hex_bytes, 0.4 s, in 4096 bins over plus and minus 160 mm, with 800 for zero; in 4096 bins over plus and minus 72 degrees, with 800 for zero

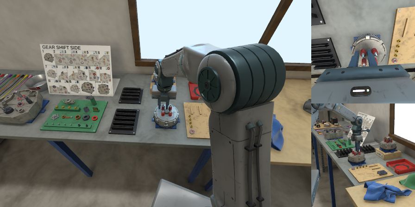R 39 524 480, 0 100 -1, 100 0 -5, 26. Base. Head 21 46. Camera 617, 0 72 69, 100 0 0

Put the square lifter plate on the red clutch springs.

802815688800800800C40800800800800800
